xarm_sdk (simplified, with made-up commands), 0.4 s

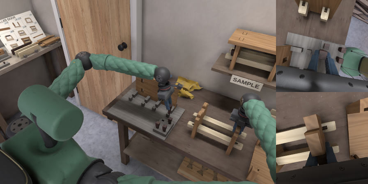R 743 -552 122, 0 0 -100, 0 -100 0, 20. L 685 -176 152, 0 -30 -96, -100 -1 0, 19. Base. Camera -152 -512 989, 64 42 -64, 55 -84 0
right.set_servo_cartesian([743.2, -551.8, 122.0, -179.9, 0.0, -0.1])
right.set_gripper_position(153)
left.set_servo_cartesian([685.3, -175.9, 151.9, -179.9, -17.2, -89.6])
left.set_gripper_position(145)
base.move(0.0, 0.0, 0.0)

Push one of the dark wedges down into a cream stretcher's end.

right.set_servo_cartesian([743.1, -552.0, 119.6, -179.5, 0.0, -0.2])
right.set_gripper_position(0)
left.set_servo_cartesian([744.9, -256.8, 153.4, -180.0, -19.7, -90.0])
left.set_gripper_position(0)
base.move(0.0, -0.1, 0.0)
